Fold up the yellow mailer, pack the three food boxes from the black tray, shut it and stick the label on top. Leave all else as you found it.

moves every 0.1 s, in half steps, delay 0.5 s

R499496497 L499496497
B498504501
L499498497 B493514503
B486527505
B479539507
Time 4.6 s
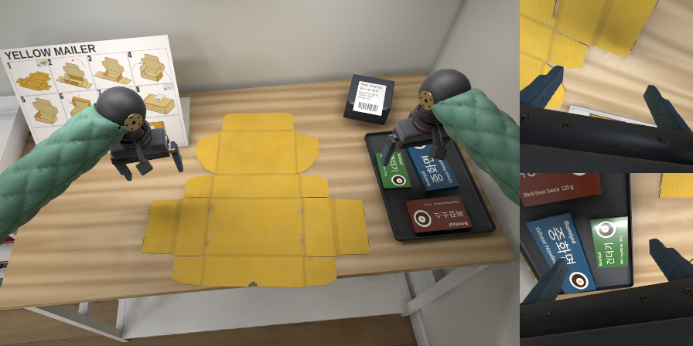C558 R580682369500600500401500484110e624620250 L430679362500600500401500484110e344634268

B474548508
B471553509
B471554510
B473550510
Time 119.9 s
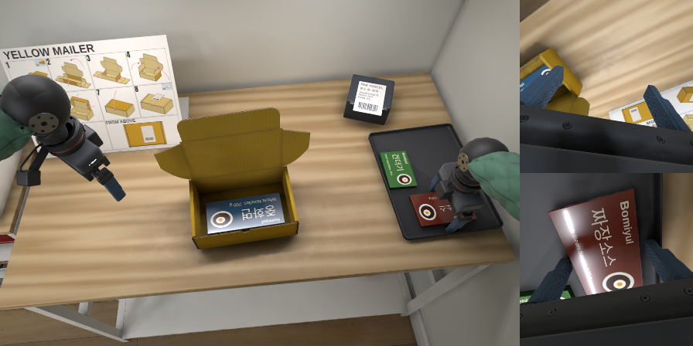C558 R603707346500600499511499401101e603588235 L414650340500600500420500559110e311606265

R499462497
R494430498
R479404499
R450404496
R412426497
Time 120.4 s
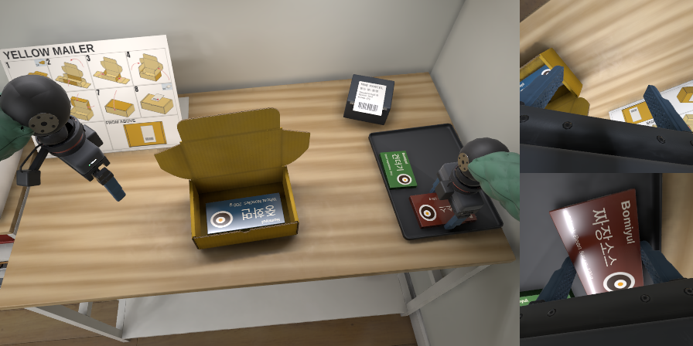C558 R603707346500600499511499401084e603588235 L414650340500600500420500559110e311606265

R380460496500498500500
R363480496e480532525
R362484498
R362486498
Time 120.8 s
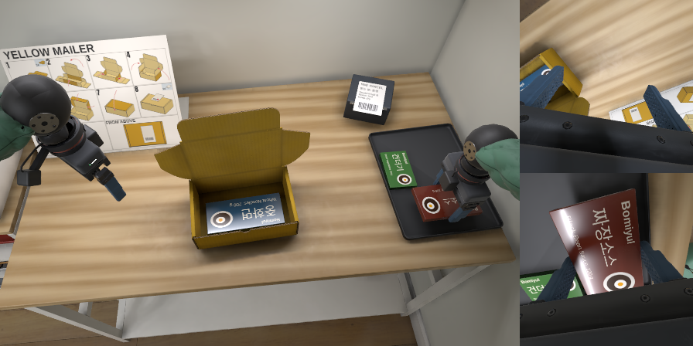C558 R600694346500600499511499401084e607581233 L414650340500600500420500559110e311606264

R361488495
R363486496500498500500
R363488496
R358488496
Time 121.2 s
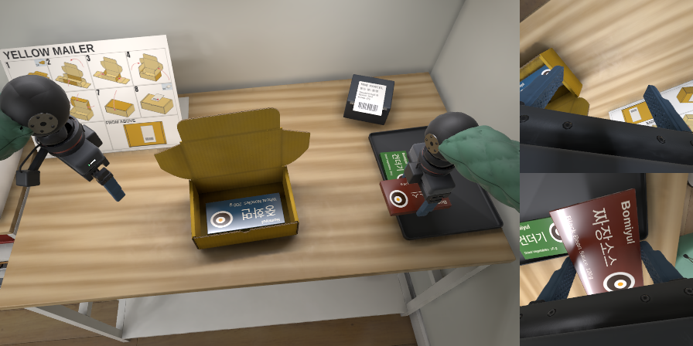C558 R576686346501600500512500401084e608577234 L414650340500600500420500559110e311606264

R365490495500498500500
R363492496
R364494494
R364496494
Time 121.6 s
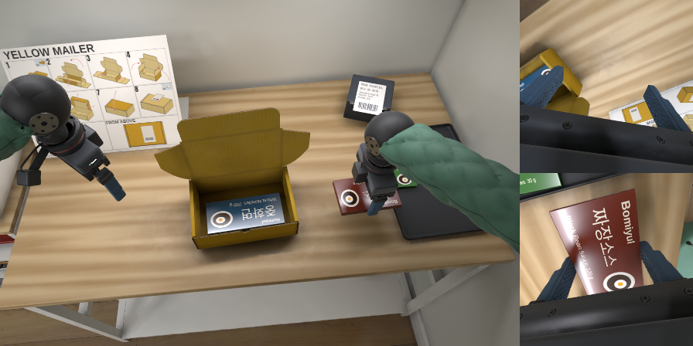C558 R548684346501600499513499401084e603585238 L414650340500600500420500559110e312606265

R362498493
R370502494
R377504492
R408502494
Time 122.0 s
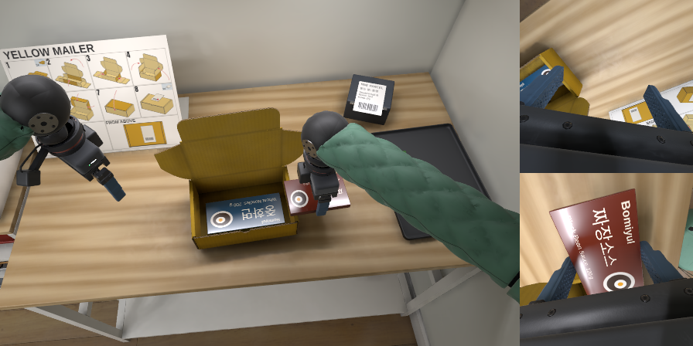C558 R520683346501600499513499401084e594597245 L414650340500600500420500559110e312606265

R429500495501500503500
R465498496
R487498495
R499496497
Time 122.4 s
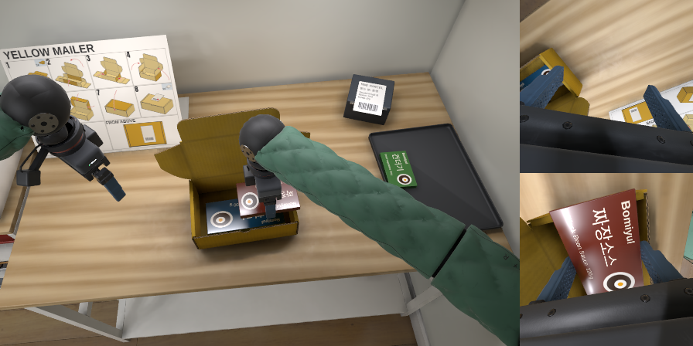C558 R493684346501600499513499401084e581609254 L414650340500600500420500559110e312606265

hold
hold
hold
hold
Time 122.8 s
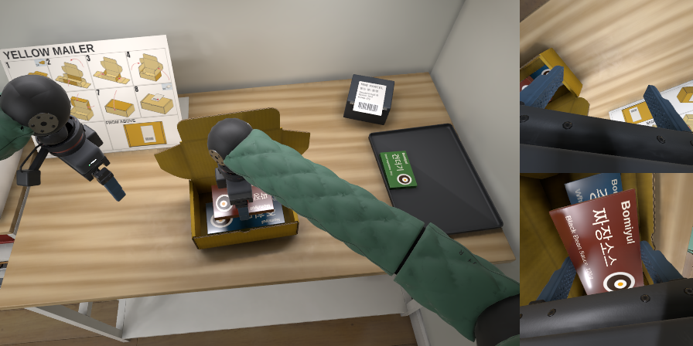C558 R481685346500600500513500401084e573616258 L414650340500600500420500559110e312606265

R496498499
hold
hold
hold
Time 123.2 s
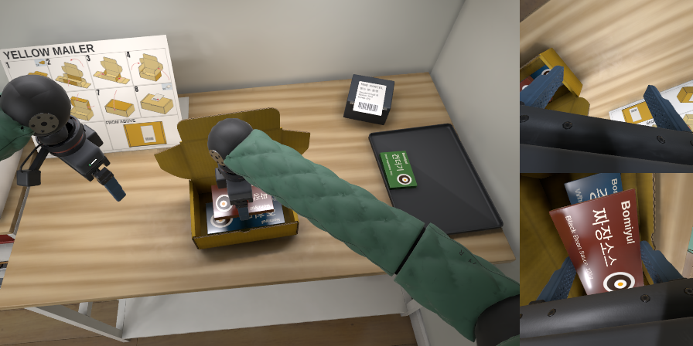C558 R481685346500600500514500401084e572616258 L414650340500600500420500559110e312606265

R499522497
R499548497
R499566497
R500562500501500498500
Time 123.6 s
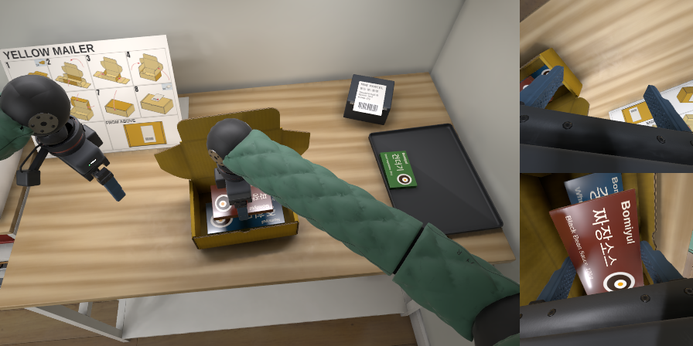C558 R481685346500600500514500401084e572616258 L414650340500600500420500559110e312606265

R499554497
R499538497500500500511
R501518498502500501500
hold
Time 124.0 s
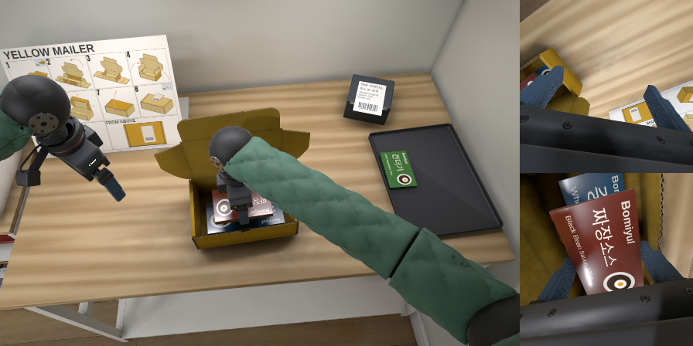C558 R481692346500600499513499401084e571618258 L414650340500600500420500559110e312606265

hold
hold
hold
R499462497
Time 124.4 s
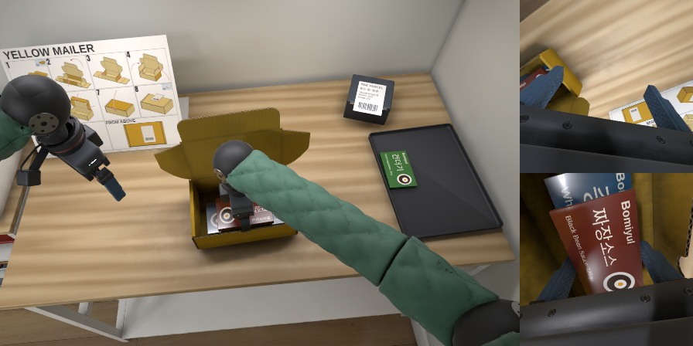C558 R481702346500600499514499401094e568621257 L414650340500600500420500559110e312606265

R506428496
R527400495
R554402492500506500496
R591430498498526499500
R618464499498548499495
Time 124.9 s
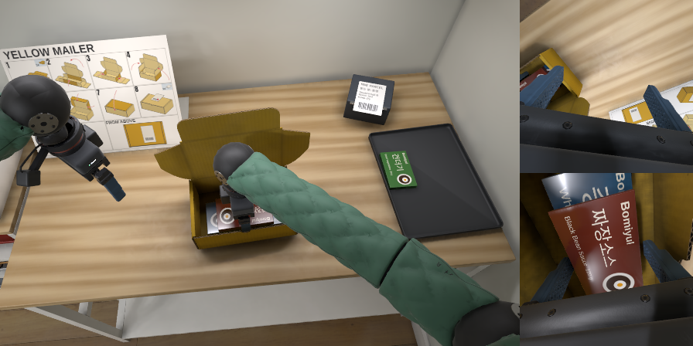C558 R481703346500600500514500401095e568622257 L414650340500600500420500559110e312606265

R633488505500560500500
R635494510500562500500
R633496515500562500500
R633496520501564498496
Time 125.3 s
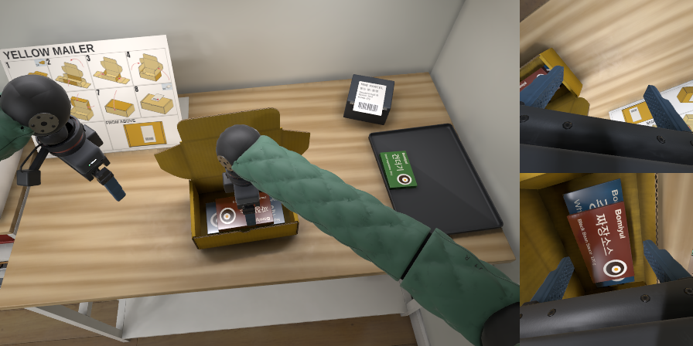C558 R486686345500600500512500401095e576614256 L414650340500600500420500559110e312606265

R629498525501562498500
R626500530500560500500
R626504541500562500500
R620508549501560498497
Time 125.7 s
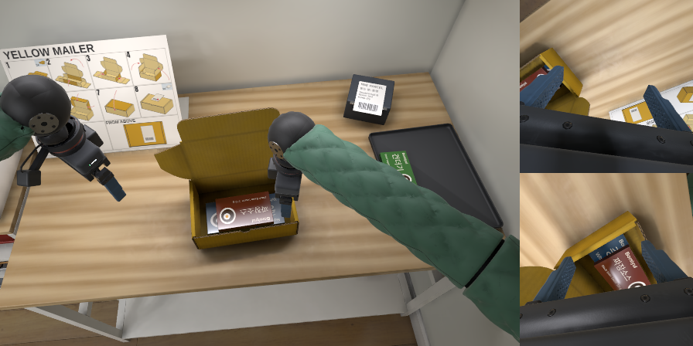C558 R512682346500600500475500403090e588605247 L414650339500600500420500559110e312606265

R614512560501560498500
R612514567501562498500e464524540
R605516569501560498500
R597512566501556498500
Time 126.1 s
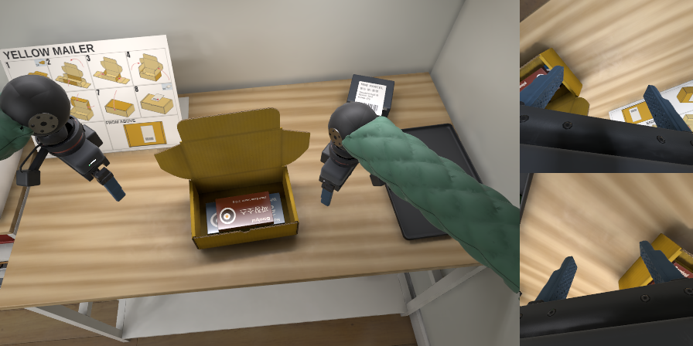C558 R536682350500600500440500420086e595599241 L414650340500600500420500559110e312606265

R575510551501544498500
R556506538501532498497
R528502517503516497500
R509496505503506499500
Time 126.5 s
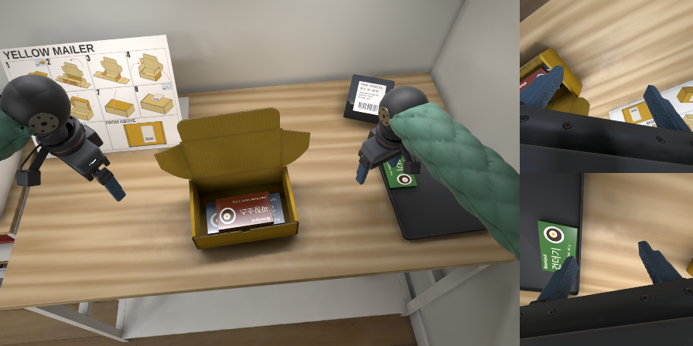C558 R563686363500600499409499458083e594600243 L414650340500600500420500559110e312606265

hold
hold
R497496497501500498500
hold
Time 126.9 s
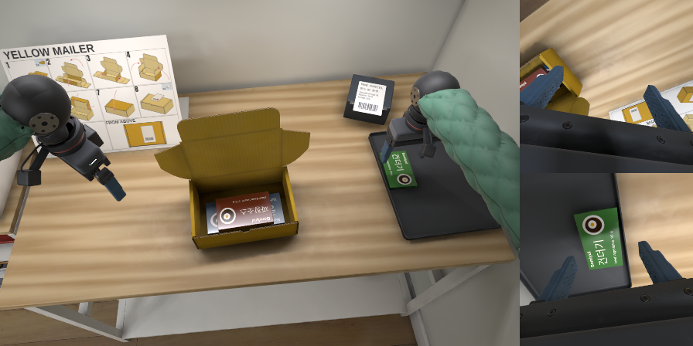C558 R581689374499600499401499490080e587603250 L414650340500600500420500559110e311606265

hold
hold
hold
hold
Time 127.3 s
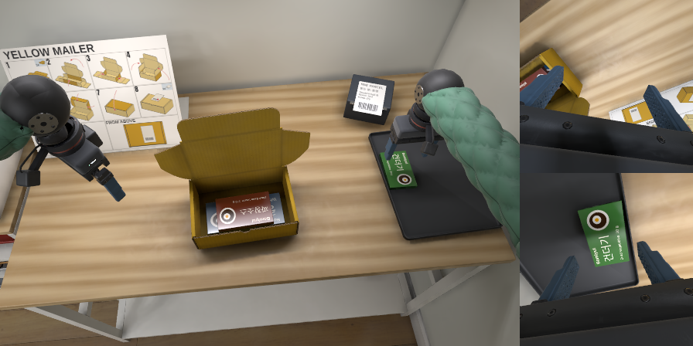C558 R582689375500600500400500492080e587603251 L414650339500600500420500559110e311606264

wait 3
R511526498500502500500
R524554498
R520566497500502500500
R511552498502502501500
R503538497
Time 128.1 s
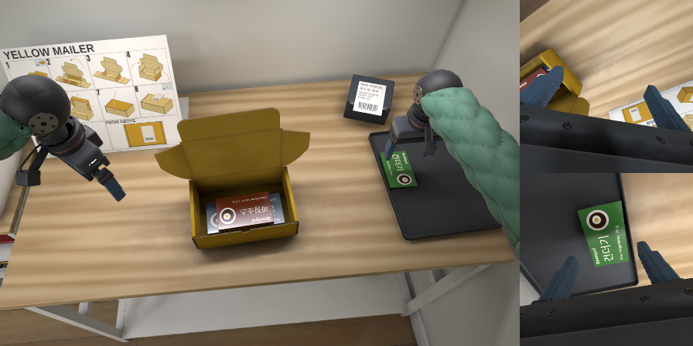C558 R582689375500600500400500492080e587603251 L414650340500600500420500559110e311606265

R506520496
R518506496
R530498499
R526488499
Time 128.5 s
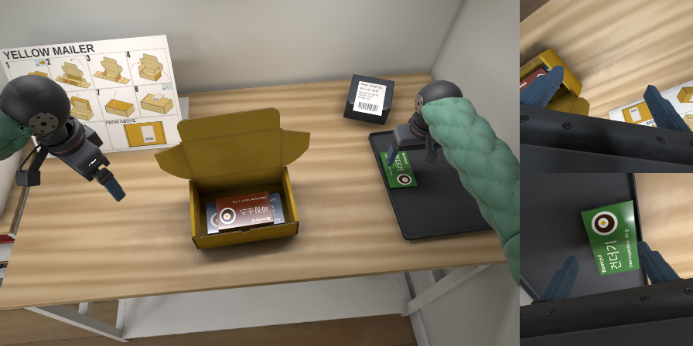C558 R585698376500600499400500493080e583607253 L414650340500600500420500559110e312606265

R505474498
R482454497
R468440494
R476454495
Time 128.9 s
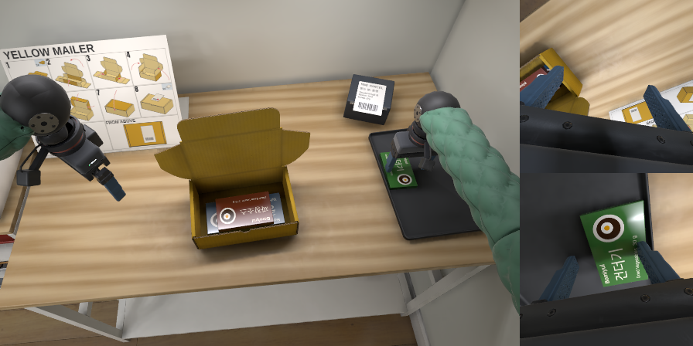C558 R587704376499600500400499494081e581609254 L414650340500600500420500559110e311606264

R489478494
R497494497
hold
hold
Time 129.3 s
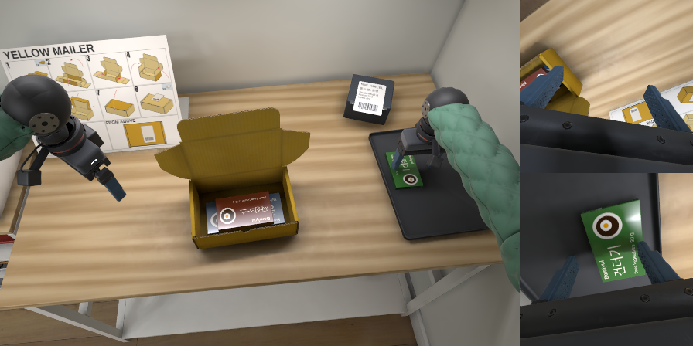C558 R589700376499600500400499494080e583608253 L414650340500600500420500559110e312606265

hold
R500510494
R500524494
R498532493
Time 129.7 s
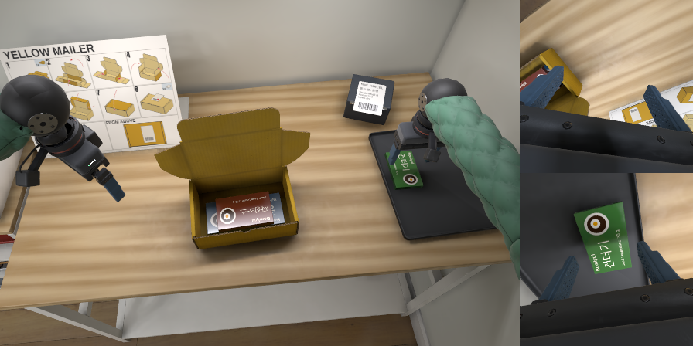C558 R586694375500600500400500494080e585606252 L414650339500600500420500559110e311606265

R497528497
R500526496
R499520497
R500518496
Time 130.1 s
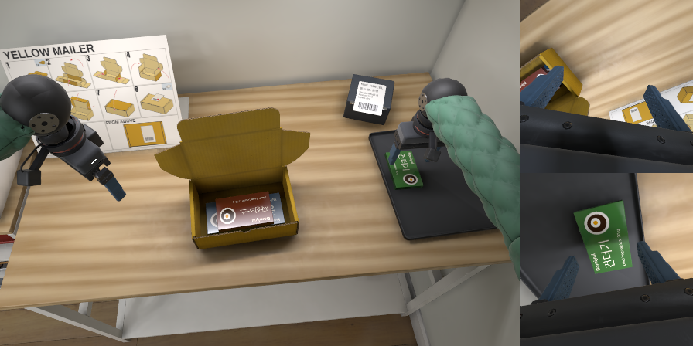C558 R586695376500600500400500494080e585606252 L414650340500600500420500559110e311606265

R500518496
R500510496
hold
hold
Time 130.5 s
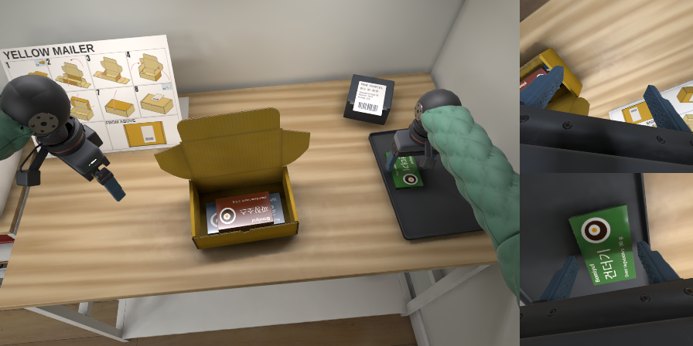C558 R586702375500600500400500494080e582609253 L414650340500600500420500559110e311606265

R499496497501502498480
hold
R499496497500500500500
hold
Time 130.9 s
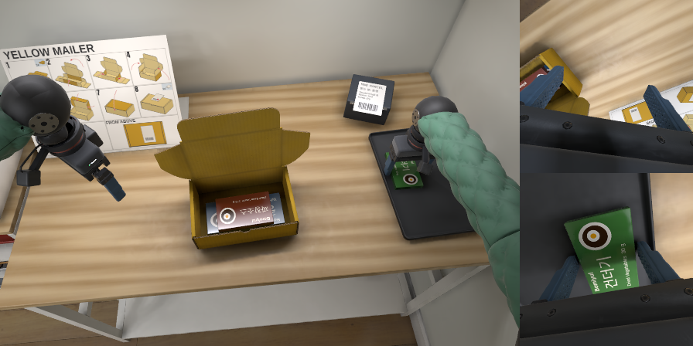C558 R586707375499600500400499494080e580611253 L414650340500600500420500559110e311606265

hold
hold
R500494496500500500492
hold
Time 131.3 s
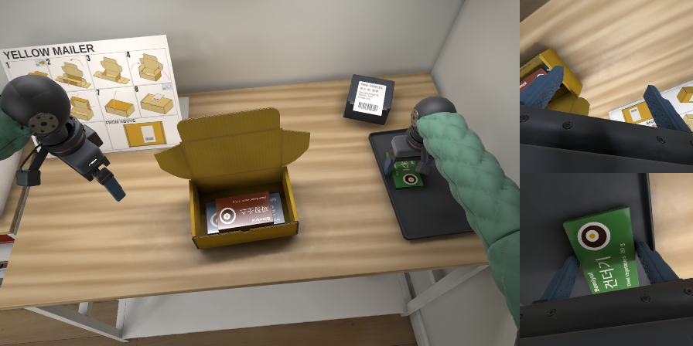C558 R586707375500600500400500495070e580611253 L414650340500600500420500559110e311606265

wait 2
R499464497e498488516
R497432497500496500500
R490406492500478500500
R475408480500456500500
R449424464500444500500
R425450449500442500500
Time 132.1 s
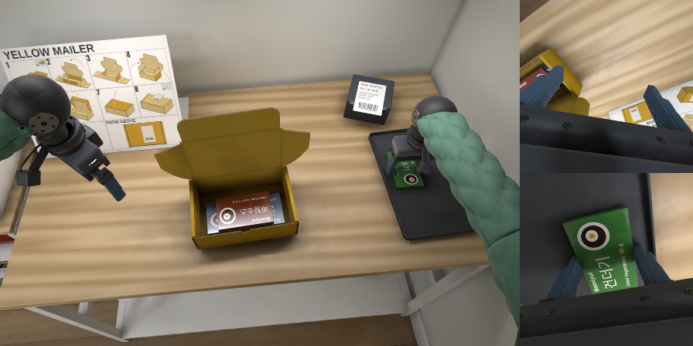C558 R586706375500600500400500494068e580611253 L414650340500600500420500559110e311606265

R412470439499440502500
R409476440499440502500
R407480442499442502500
R403484445500440500500
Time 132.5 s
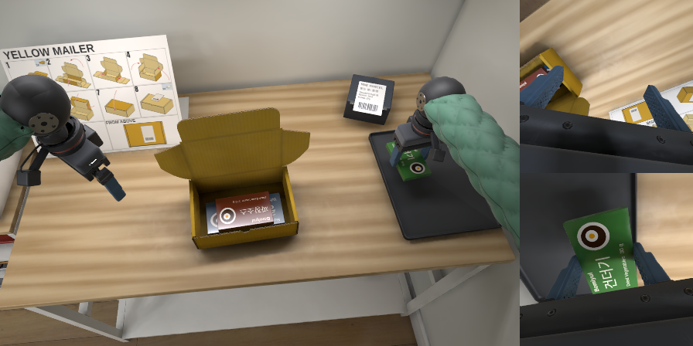C558 R583690373501600500403501475068e588603250 L414650340500600500420500559110e311606265

R401486450500440500500
R399488456499442502500
R395492461499442502500
R396494470500442500500
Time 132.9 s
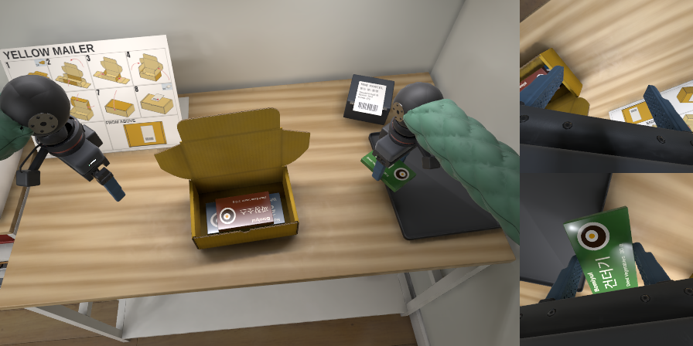C558 R565684362500600500422500437068e595597242 L414650339500600500420500559110e311606264

R394496475500442500500
R393496479500442500500
R389500482500444500500
R389500484500450500500
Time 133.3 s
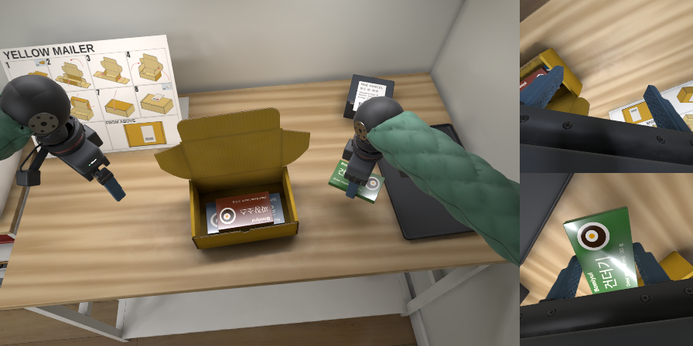C558 R545682352500600500454500411068e598595240 L414650340500600500420500559110e312606265

R379502487499468502500
R374502489
R374506489500498500500
R386504492
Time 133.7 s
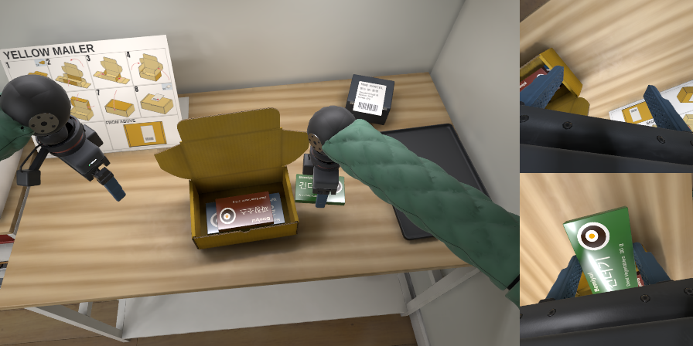C558 R523682348500600500495500400068e593599244 L414650340500600500420500559110e312606265

R407504493
R435500497
R463500495
hold
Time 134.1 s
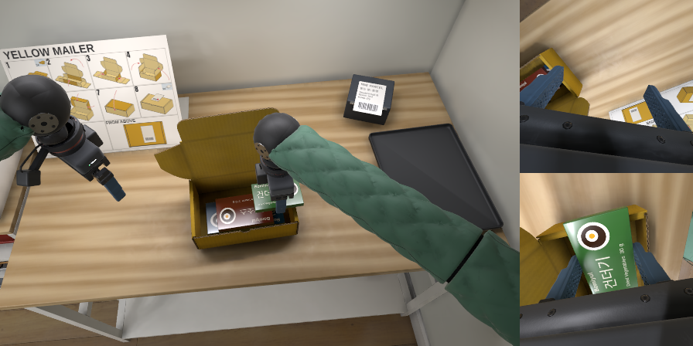C558 R499683346499600500514500401068e583608251 L414650340500600500420500559110e312606265

hold
hold
hold
R498496499
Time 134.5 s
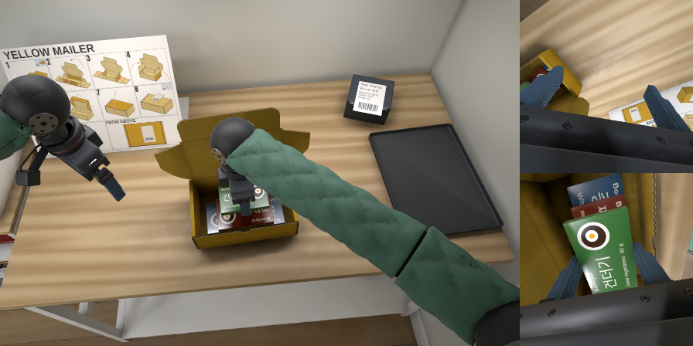C558 R481685346500600500514500401068e572617257 L414650340500600500420500559110e312606265

hold
R497498501
hold
hold
hold
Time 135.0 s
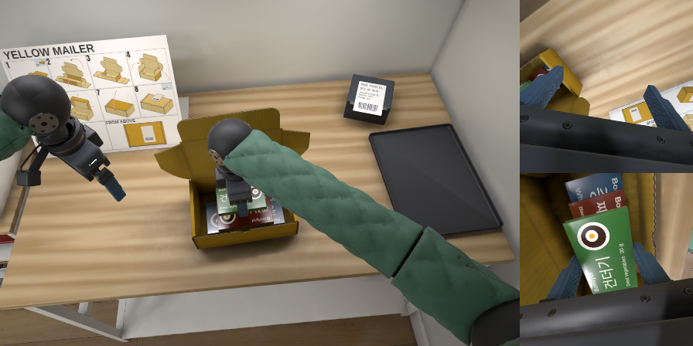C558 R481685346500600500514500401068e571617257 L414650340500600500420500559110e312606265

R499516497
R499538497
R497554497
R498552499
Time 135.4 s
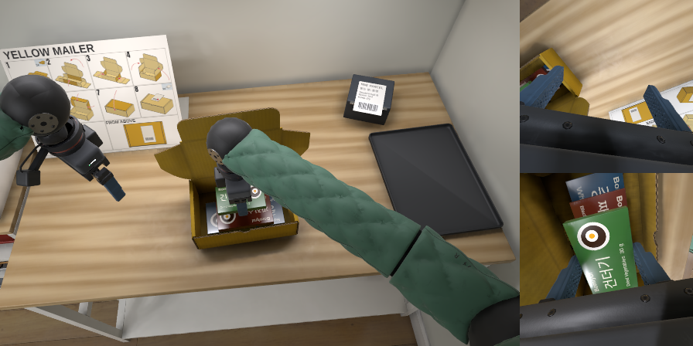C558 R481685346500600500514500401068e571618258 L414650340500600500420500559110e312606265

R499544497
R501528498501500498512
R499512497
R499502497
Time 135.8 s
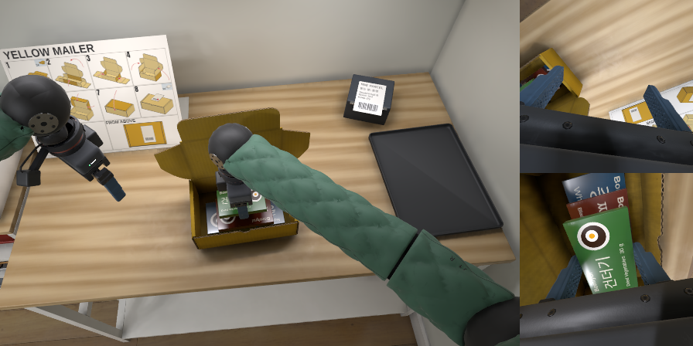C558 R481690346500600500514500401068e570619257 L414650339500600500420500559110e312606265

hold
hold
hold
R499466497 L507486505
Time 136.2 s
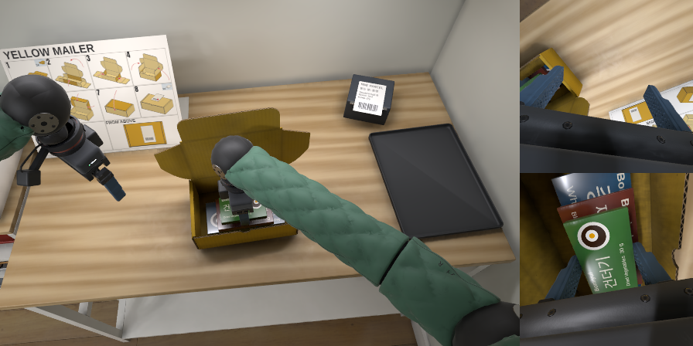C558 R481699346500600500514500401079e568622256 L414650340500600500420500559110e312606265

R504432495500502500505 L514476514
R515400493500506500500 L522464521
R525388490500508500511 L523460524
R534376489500512500500 L530452528502502501500
R541376488500516500507 L532450533
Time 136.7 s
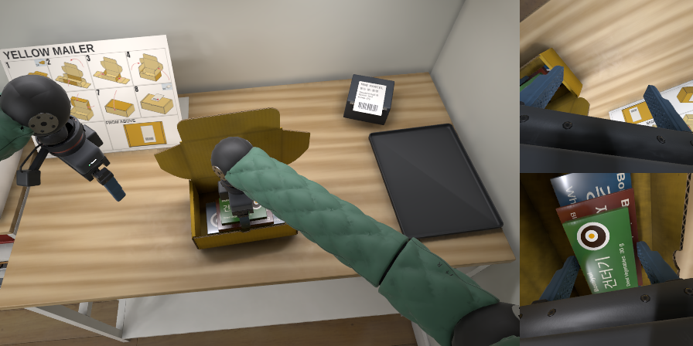C558 R481699346500600500514500401080e568622256 L414650340500600500420500559110e312606265

R544374491500518500500 L537448537
R544374495500520500506 L538452542
R545374506498532499500 L543458546500500500500
R545378517497544501507 L545468547
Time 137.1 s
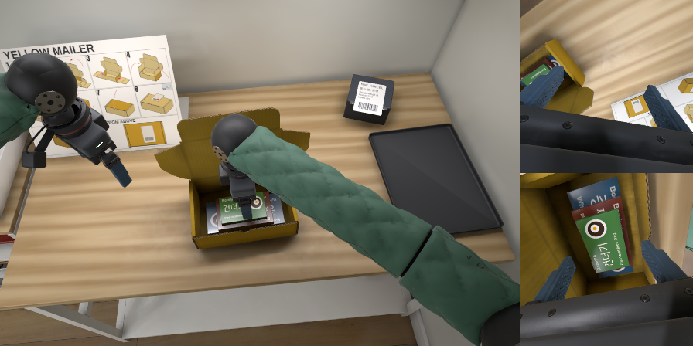C558 R484679345500600500509500400091e574616257 L419643345500600500420500560110e317603269

R545384534499552502500 L548476550
R542396552500552500500 L548486550
R533428583501546498500 L546492547502502501500
R520466606500534500500 L542500541
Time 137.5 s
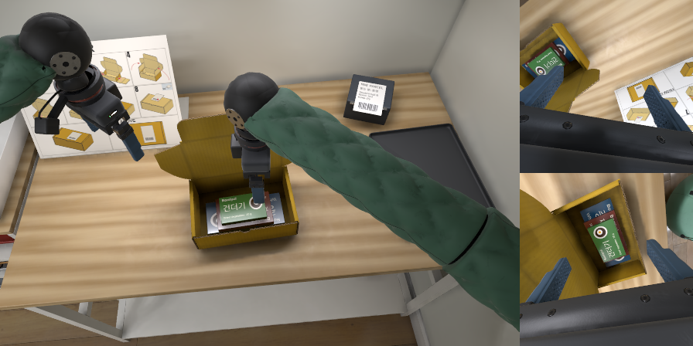C558 R494653344500600501495501400104e583605255 L427634353500600500420500560110e325598276

R510494615500528500500 L535504537
R505504606501524498500 L527502531e559480518
R502506586501520498500 L523498524e552480515
R501504560501514498500 L519496513
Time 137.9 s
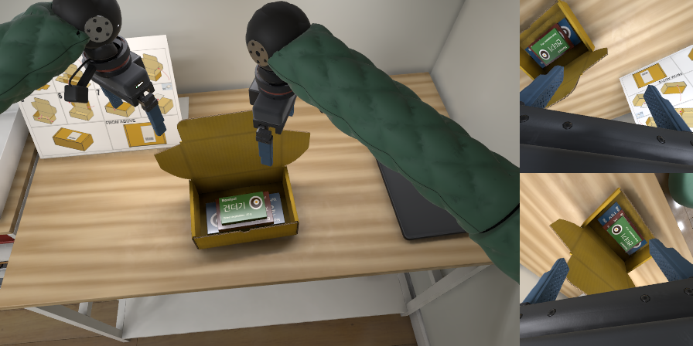C558 R503632353500600500461500408110e586597258 L437630364500600500420500560110e339592283

R500502528 L509496503
R499498508503502499500
R497496497
hold
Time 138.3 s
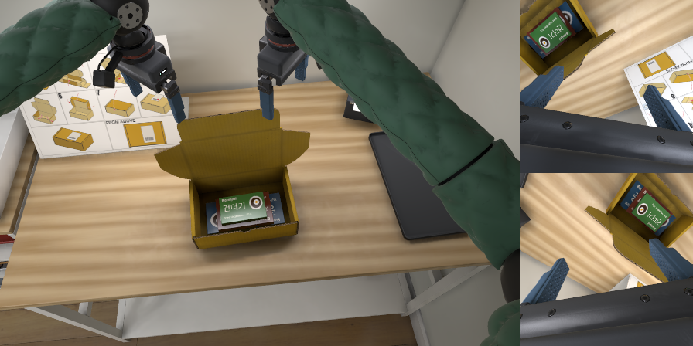C558 R506631376500600499443499418110e576599269 L445631372499600500421500561110e349589286

hold
hold
hold
R499498497
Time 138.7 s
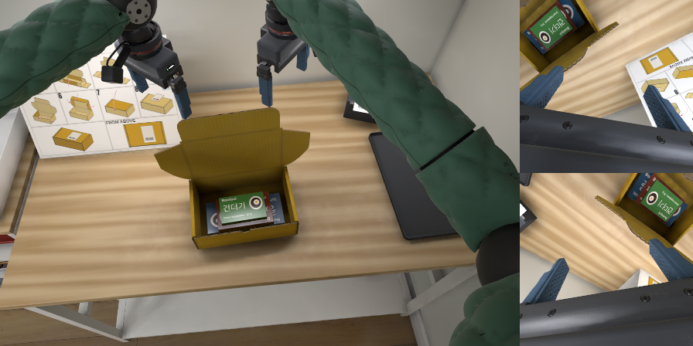C558 R507632382500600499440500420110e571600274 L447631373499600500421499561110e353587287

hold
hold
hold
R497512497 L497514497
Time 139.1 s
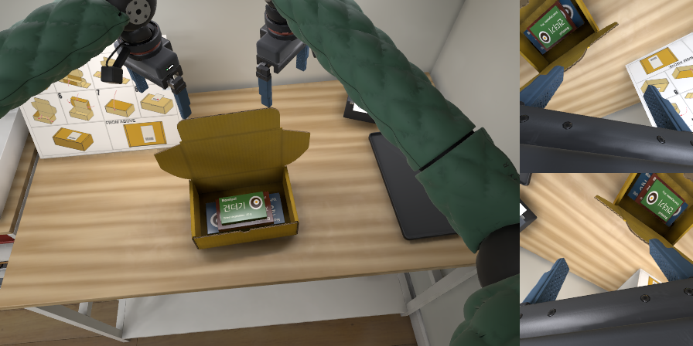C558 R506632382500600500440500420110e571600274 L447631374499600500421499561110e353587287

R498526495 L497528497
R500524483 L499526485499498497500
R503508469 L503510469
R505510457 L503510456
R505518453 L504516455501500503500
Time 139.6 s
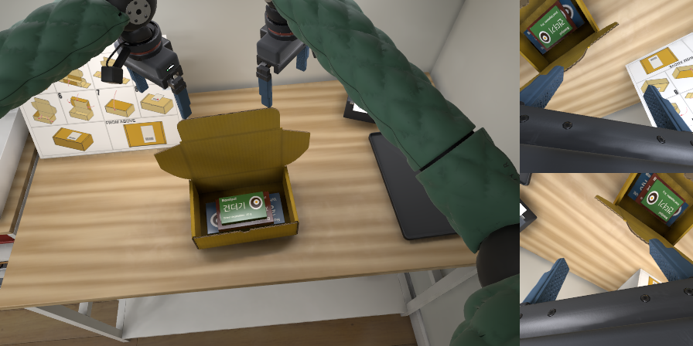C558 R506632382500600500440500420110e571600274 L447631373499600500421499561110e353587287

R507528453 L506528455
R505540459 L505540459
R504556467 L504556467
R503562474 L502562473e504524489
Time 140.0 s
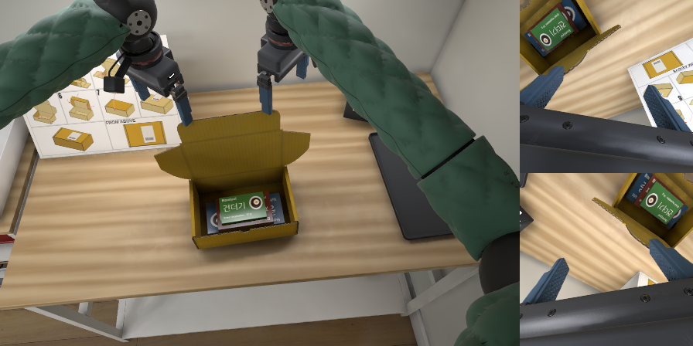C558 R507635379500600499440499420110e572601272 L447635371501600499420501560109e352591286

R501556479 L501556481
R500550483 L497550484
R499548491 L497548490
R497546501 L496546500
